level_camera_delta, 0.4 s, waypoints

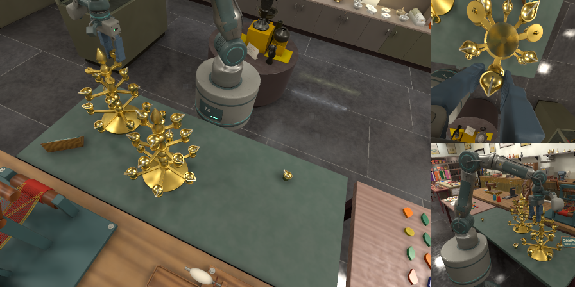R -358 568 818, -2 100 1, -87 -2 50, 36. Base. Camera 878, 7 81 59, 100 -9 0

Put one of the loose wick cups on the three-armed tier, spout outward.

R500513500500500500497 B500500500
